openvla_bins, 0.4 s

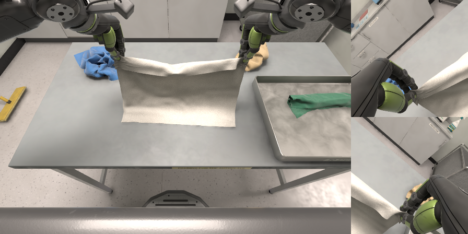R 190 -171 470, -1 53 85, -6 -85 52, 0, tips 16 32 123, 23 44 124, 6 44 124, -10 43 56, -22 42 51. L -160 -171 473, 0 53 85, -9 84 -53, 0, tips 16 -43 123, 23 -54 125, 6 -52 123, -11 -43 56, -22 -42 51. Base. Head 0 58. Camera 1326, 0 -53 -85

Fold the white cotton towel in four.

128 119 160 129 129 129 0 128 128 128 128 128 128 128 128 128 128 128 128 128 128 128 128 119 160 128 128 128 0 128 128 128 128 128 128 128 128 128 128 128 128 128 128 128 128 128 128 128 128
